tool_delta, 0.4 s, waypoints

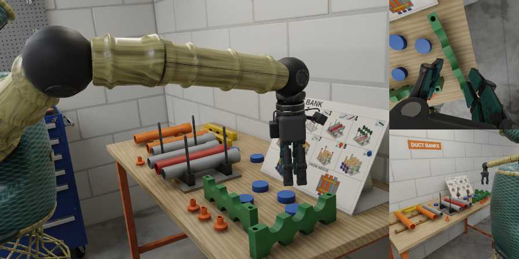R 200 350 829, 1 100 0, -13 0 -99, 52. Base. Camera 526, -3 25 97, 99 10 0

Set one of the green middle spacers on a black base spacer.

R501497538499499450500 B500500500
